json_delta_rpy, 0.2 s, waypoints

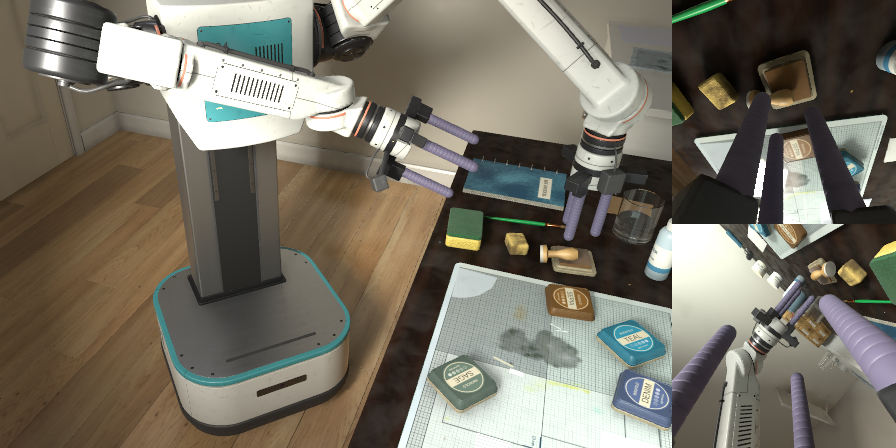R 566 223 198, 56 75 -36, -22 -28 -93, 98. L 666 414 84, 0 0 -100, 66 75 0, 44. Camera 1265 -350 665, -75 36 -56, 43 90 2

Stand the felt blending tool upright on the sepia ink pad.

{"right": {"position": {"x": -0.4, "y": -0.1, "z": 0.3}, "rotation": {"roll": -0.3, "pitch": 0.0, "yaw": 0.2}}, "left": {"position": {"x": 0.0, "y": 0.1, "z": -15.0}, "rotation": {"roll": 0.0, "pitch": 0.0, "yaw": -0.1}, "grip": 0.32}}
